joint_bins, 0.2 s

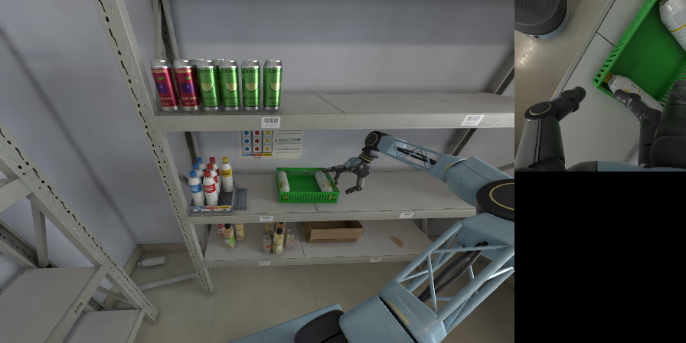R joints 86 59 77 84 -41 77 -29, 615 -462 1057, 13 26 -96, 94 27 21, 50, tips 0 -38 176, 30 123 159, 0 35 178, -30 125 157. Torso joints 480. Base. Head -15 34. Camera 25 179 1650, 80 -22 -56, -27 -96 0

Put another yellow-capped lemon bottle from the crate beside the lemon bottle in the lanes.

129 128 127 133 127 124 129 70 128 131 128 128 127 128 128 124 128 128 128 128 128 128 128 128 128 128
